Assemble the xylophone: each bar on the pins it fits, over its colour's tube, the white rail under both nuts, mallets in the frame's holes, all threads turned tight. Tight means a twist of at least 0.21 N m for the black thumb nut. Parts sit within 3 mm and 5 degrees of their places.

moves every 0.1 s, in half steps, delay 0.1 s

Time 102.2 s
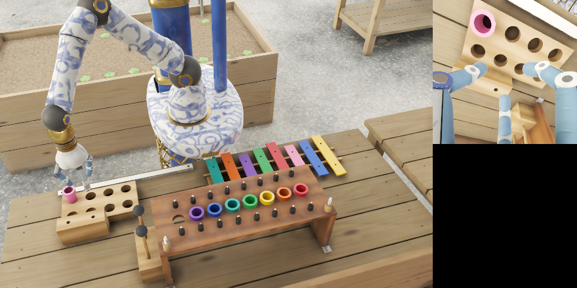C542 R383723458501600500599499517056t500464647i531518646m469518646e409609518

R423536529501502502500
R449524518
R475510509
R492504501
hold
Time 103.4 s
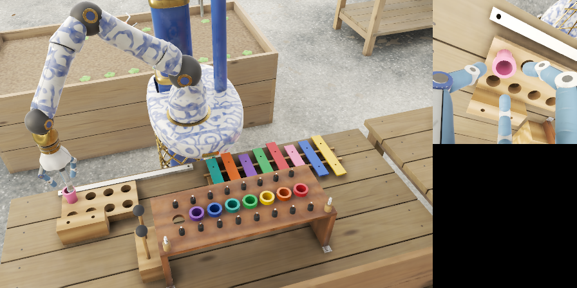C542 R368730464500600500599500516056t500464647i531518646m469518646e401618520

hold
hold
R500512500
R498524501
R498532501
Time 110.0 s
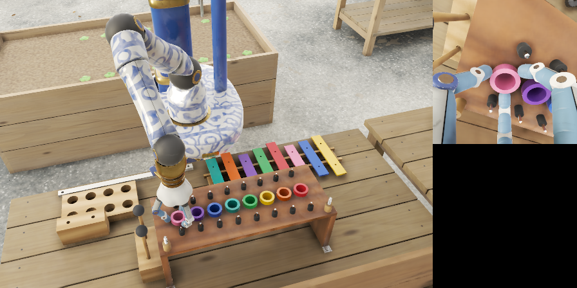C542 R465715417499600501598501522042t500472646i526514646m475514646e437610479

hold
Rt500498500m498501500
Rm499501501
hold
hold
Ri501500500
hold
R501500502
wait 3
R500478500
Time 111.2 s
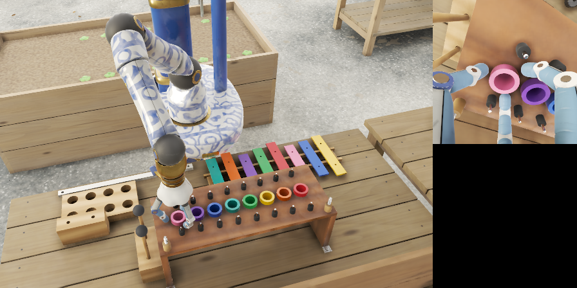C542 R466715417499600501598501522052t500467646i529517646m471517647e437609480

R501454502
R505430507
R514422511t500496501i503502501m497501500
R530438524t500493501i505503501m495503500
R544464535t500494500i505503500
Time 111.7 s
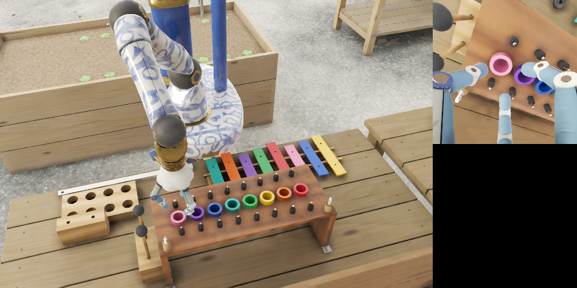C542 R468700418499600500598501522055t500465647i531517647m470518647e439604486

R542486536e515482520
R539498533
R551506545502498499500m499500500
R571508562
R586508576500498500500
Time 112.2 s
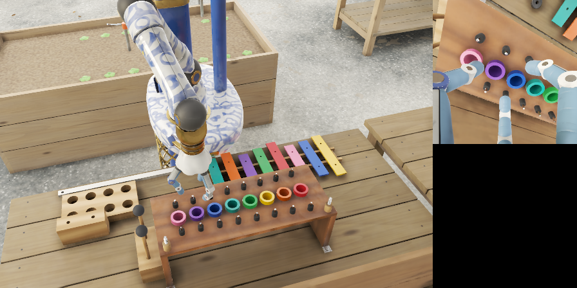C542 R480698429499600500597501522064t500460646i535520646m466520647e444598491

R589508583
R589508587
R590508589501498497500
R588508590
R582508586e533492516
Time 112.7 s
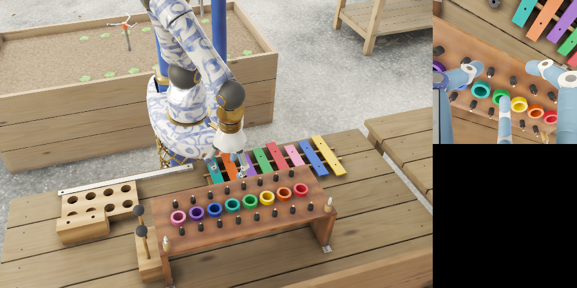C542 R504701452499600500597501524064t500460646i535520646m466520647e457592499

R569508572502498499500
R554506557
R542506545
R536508541
R548522553
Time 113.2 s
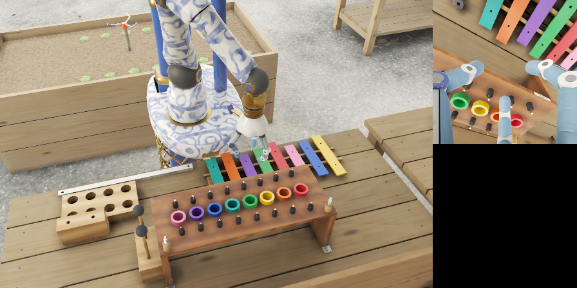C542 R519703468499600500597501525064t500460646i535520646m466520647e464590502

R559538570499498498500
R564554576
R558560571
R541552554
R528540538
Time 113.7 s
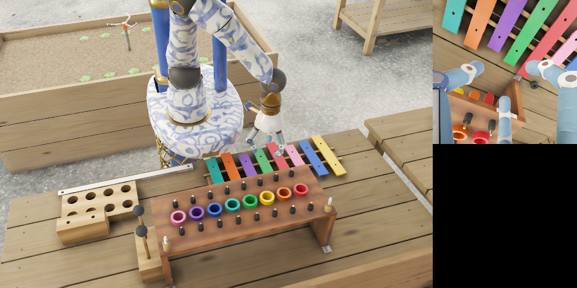C542 R534715485499600500597501526064t500460646i535520646m466520647e476594496

R525538533
R530546537501498497500
R538562551
R545578563
R550584570
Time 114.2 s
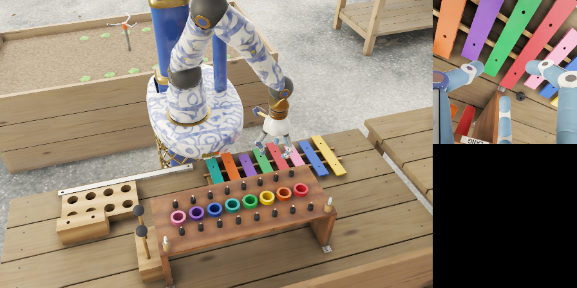C542 R542728497499600500597500526064t500460646i535520646m466520647e490600490

R548582569
R538564556499498498500
R526544539e556532513
R513522519e526518504
Re507506501
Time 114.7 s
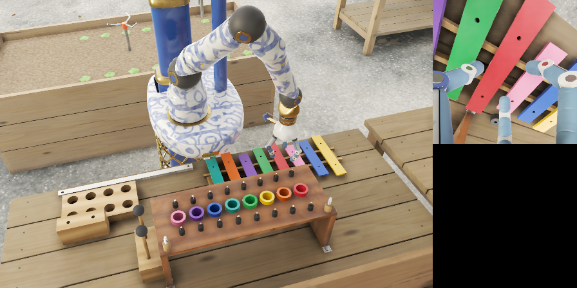C542 R552746511500600500596500527064t500460646i535520646m466520647e514612492

hold
hold
R502518499
R502536499
R503542501
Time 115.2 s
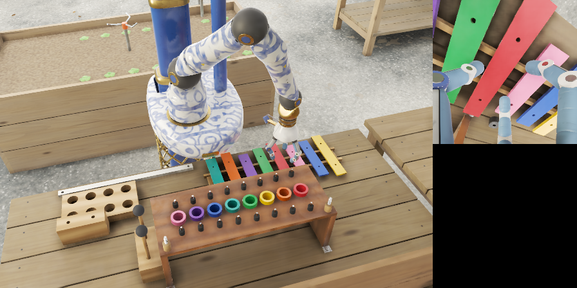C542 R552749511500600500596500527064t500460646i535520646m466520647e516614492

R500534500
R500520500
hold
hold
Rt500503500i498499500m502499500
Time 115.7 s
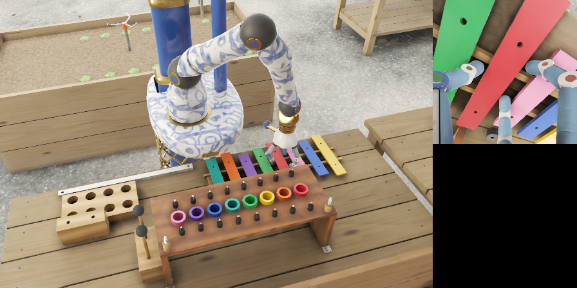C542 R553755511500600500596500527064t500460646i535520646m467519646e522618493

Rt500508500i493496500m507496500
Rt500512500i490494500m510494500
Rt500512500i490494500m510494500
Rt500497500i490494500m499500500
Rt500504498i497497498m503496498
Rt500509496i495494496m507493496
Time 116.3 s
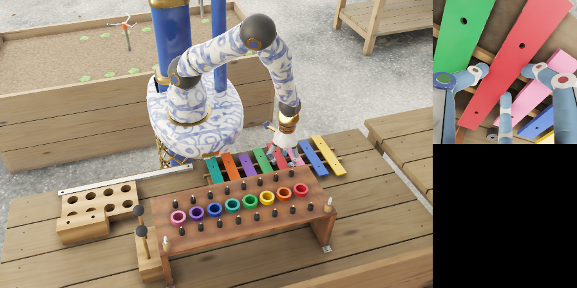C542 R553755511500600500596500527049t500466648i527517647m474517647e522618493

Rt500514496i493494496m511492496
hold
Ri494493497m507492497
Rt500511497i494492497m504492497
R500500500m504491497
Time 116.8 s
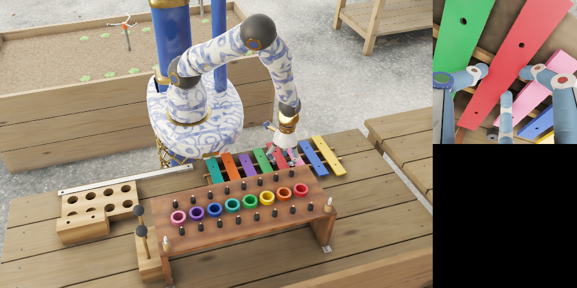C542 R553755511500600500596500527044t500467646i524516646m478516645e522618493

hold
R500496500i495491498m503491498
R500478500
R498458501
R498434501i497492498
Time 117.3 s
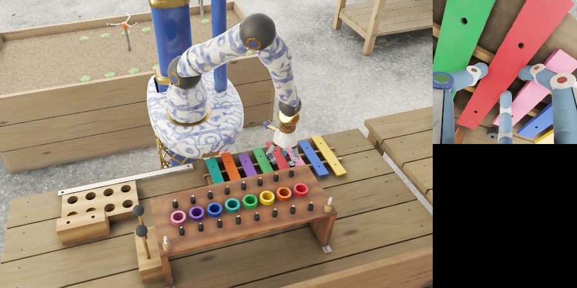C542 R553753511500600500596500527044t500466647i524515645m477515645e520617493

R500418500
R499410498
R500410500i498491498m503491498
R500410500
R500410500
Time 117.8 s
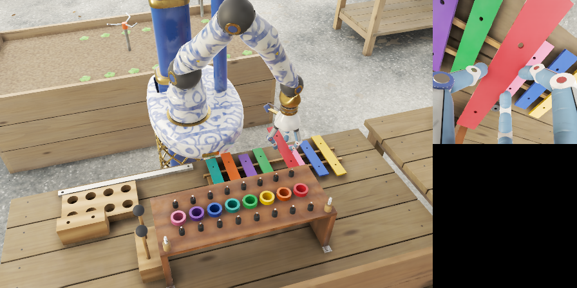C542 R553732511500600500596500527044t500466647i524515646m477514646e505605493

R500410500499500503500
R501412497
R502414490
R503416477500500500500e450476520
R503428448e457486506
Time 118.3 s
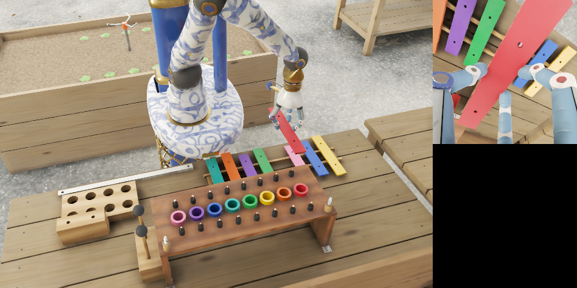C542 R553709510500600499596501527044t500465647i524514646m477514646e490595500

R504444420t500513496i499492498m502491498e467496490
R505464397e481506471
R504480385498500501500e490516457
R504490380
R506492379
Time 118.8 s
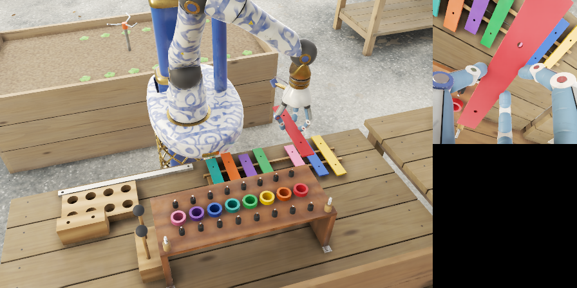C542 R554696489500600499596501527045t500465647i525514645m477514646e482595496

R506492379
R506494379
R505498382
R504508391496500500500
R505534421
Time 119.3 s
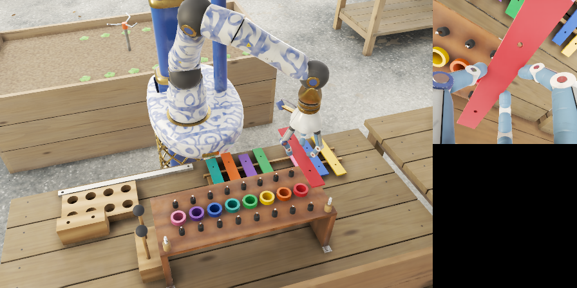C542 R555694457499600499596501527045t500465647i525514645m477514646e482603482

R503558453
R502562479
R500550496
R501526502
hold
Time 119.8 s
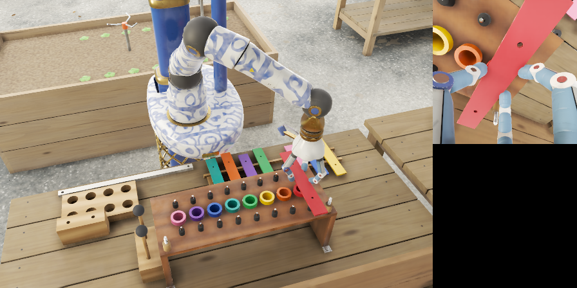C542 R555707445499600498596501527045t500465647i525514645m477514646e486611473

hold
hold
R500502500e498504495
R500506500498500501500
R500510500
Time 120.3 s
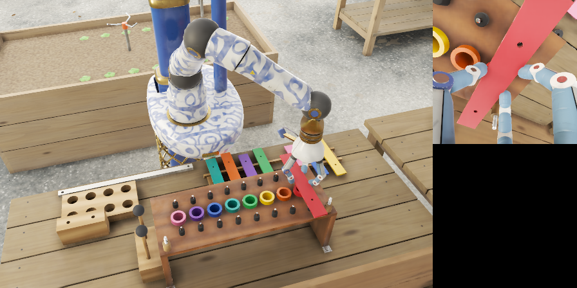C542 R555708445499600497596501527045t500465647i525514645m477514646e486611473

R501510502
R501510502
R498510501
R498510501
R500510500
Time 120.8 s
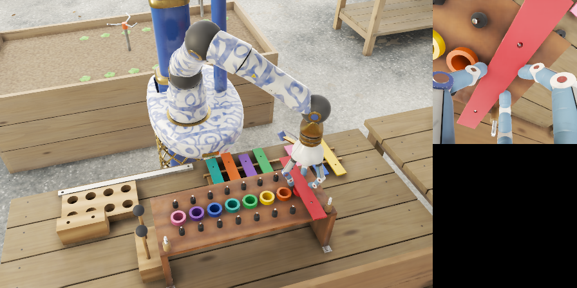C542 R555711445499600497596502527045t500465647i525514645m477514646e486612472

R500508500
hold
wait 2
Rt500507498i499496499m501496499
Rt500501500i499500500m501500500
Rt500499500i501500500m499500500
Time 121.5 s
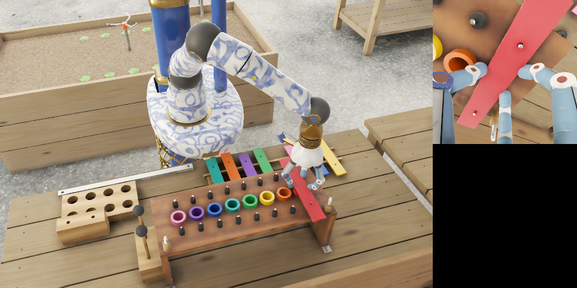C542 R555713445499600497596502527045t500465647i525514645m477514646e487613472

R500500500t500499500i502501500m498501500
Rt500498500i503501500m497501500
hold
hold
Ri502501500m497501500
R500486500t500502499i503501500m496502500
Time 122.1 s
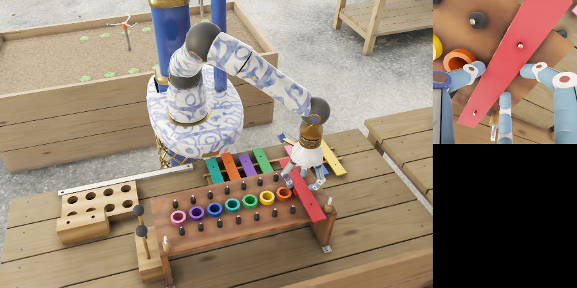C542 R555713445499600497596502527051t500462647i527516646m474516646e487613472

R500466500504500498500i503502501m496502501
R500450500505500498500
R500450500t500501500m498501500
R500462500503500501500
R500482500m499500500
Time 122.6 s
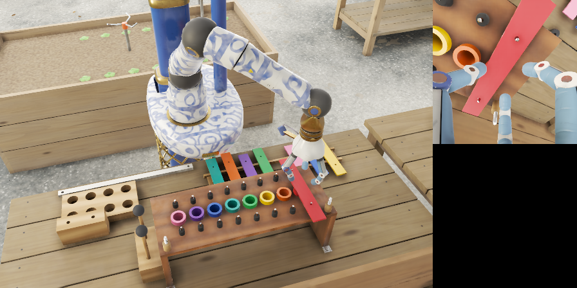C542 R555704445500600499596500527055t500464646i530518647m470518647e485610473

hold
R500500500
hold
B496499500
B485495501
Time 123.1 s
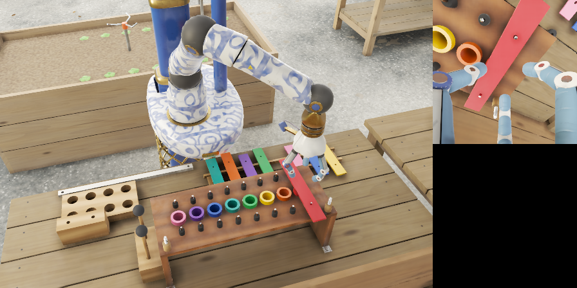C542 R555702445500600500596500527056t500464647i531518647m469518647e485610474

B470490502
B456486502
B448484502
B447484502
B452485502
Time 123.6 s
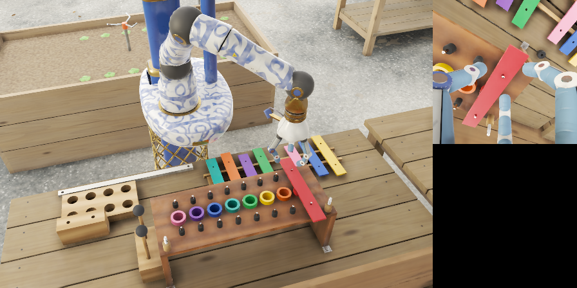C542 R545702464500600500596500528056t500464647i531518647m469518647e476610489

B462488502
B476492501
hold
hold
hold
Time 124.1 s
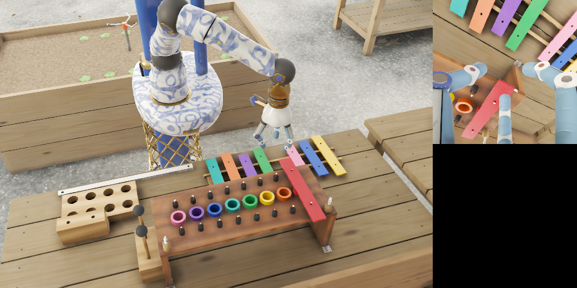C542 R537702476500600500596500528056t500464647i531518647m469518647e466610504

hold
hold
hold
R483506512t500498500i502501500m499501500
R464516527t500496500i504502500m496502500
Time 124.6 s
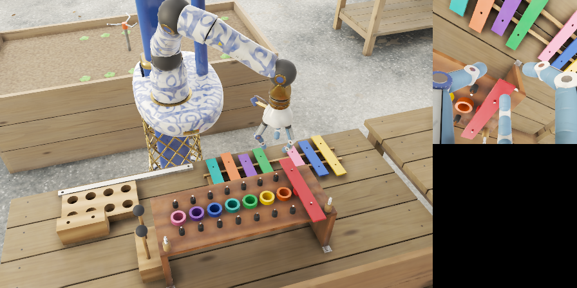C542 R538702476500600500596500528056t500464647i531518647m469518647e467610504

R451538537
R446562541
R444580542
R442588543500502500500
R442592543
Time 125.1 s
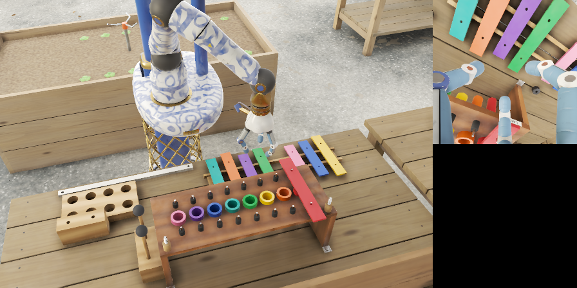C542 R524717486500600500596500528064t500460647i534520647m465520647e461606507

R444592542
R446592541
R447586539e521522482
R457568532e522520486
R470548522e523514492
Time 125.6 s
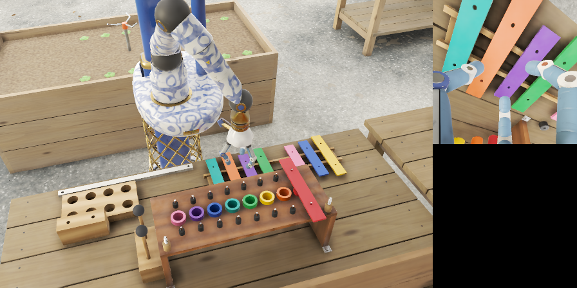C542 R510741497500600500596500527064t500460647i534520647m465520647e465609504

R485524511e516506497
R493508505e506502499
R498500501e501500502
hold
hold
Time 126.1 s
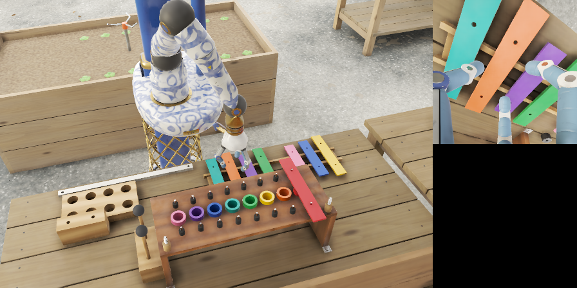C542 R507745499500600500596500527064t500460647i534520647m465520647e468611503

hold
hold
R502514499
R503526497500502500500
R501534497
R500532500
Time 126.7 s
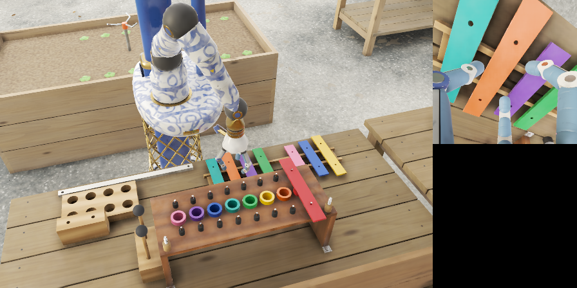C542 R508749498500600500596500527064t500460647i534520647m465520647e470613502

R500530500
R502524499
R500514500
Rm499500500
hold
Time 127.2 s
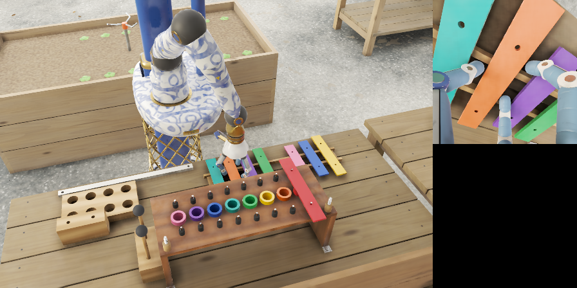C542 R508755499500600499596500527063t500460647i534520647m467519646e475617500

Rt500503500i498499500m501499500
Rt500508500i493496500m506496500
Rt500512500i490494500m509494500
Rt500509500i490494500m510494500
Rt500501499i498498499m500499500
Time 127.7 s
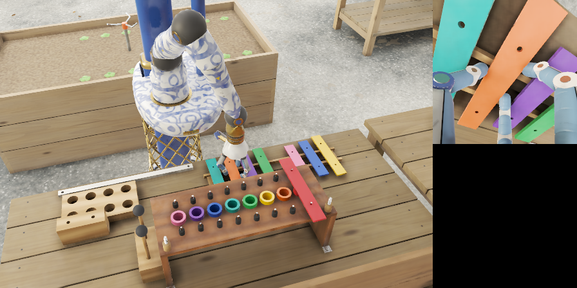C542 R508755498500600500596500527051t500466647i528517647m472517647e475617500

Rt500505498i497496498m503497498
Rt500509496i493493496m506494496
Rt500512496i491492496m509492496
hold
Rt500512497i491492497
Ri492492497m506492498
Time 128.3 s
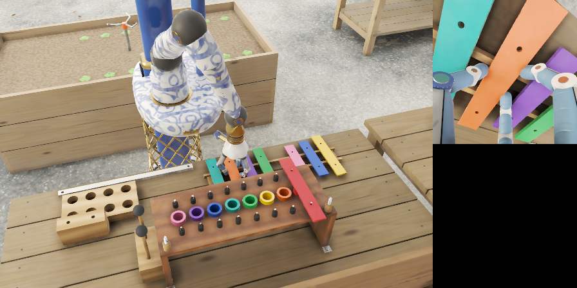C542 R508755499500600500596500527046t500467646i525516646m476516645e475617500

Ri493491497
hold
Rm505491497
hold
R499488498i494491497m504490497
R499466498
R500440500i491494497m508494497
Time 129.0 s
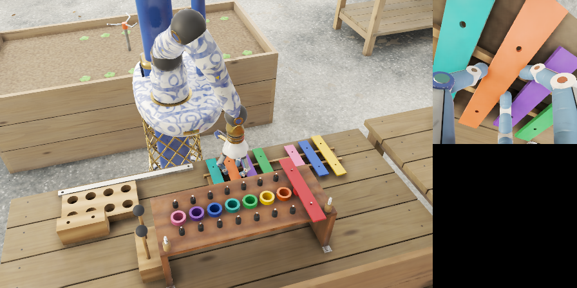C542 R508753498500600500596501527045t500466647i524515646m476515645e475617500

R500420500
R500410500
R498406501i495492497m506493497
R500406500
R500406500
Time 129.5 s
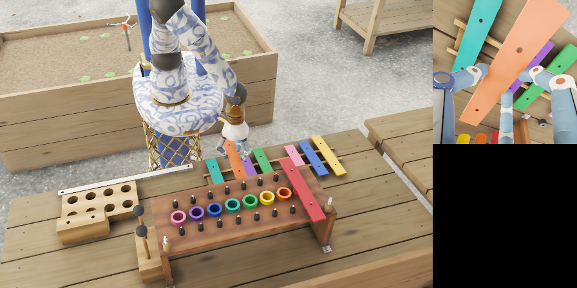C542 R508731498500600499596500526042t500467647i521516645m479516645e461605508

R502406499i497491498m504492498
R502406499
R507410490498500501500
R515414476i494493497m505494497e482484530
R531430451e493504490
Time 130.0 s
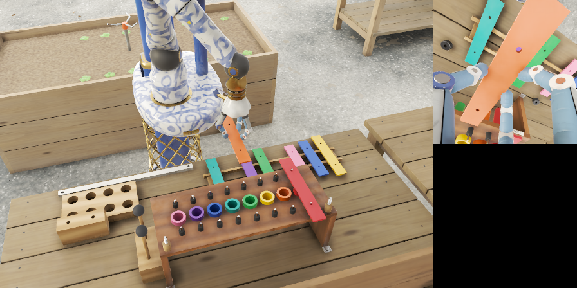C542 R509707497500600498596501527042t500466647i521515645m479515645e451594524

R548454422
R562476403
R567492394
R568500391
R568502391
